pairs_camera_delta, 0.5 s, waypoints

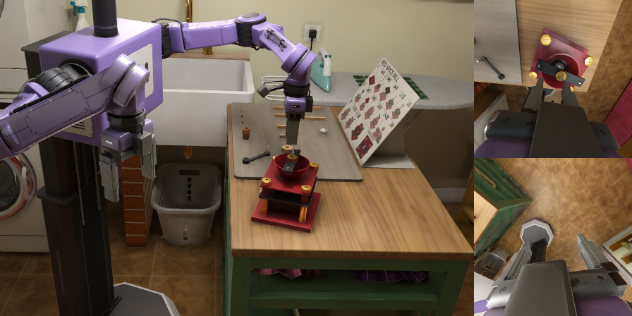R -207 48 1029, -4 88 48, -53 39 -76, 94. L 147 -59 1430, -4 88 48, -4 48 -88, 38. Base. Camera 851, 4 -88 -48

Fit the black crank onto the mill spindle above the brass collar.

R: position x=+0 y=-2 z=+1 rotation rx=-0.1 ry=+0.0 rz=+0.0 | L: position x=-57 y=-69 z=+183 rotation rx=+1.4 ry=-28.9 rz=-15.6
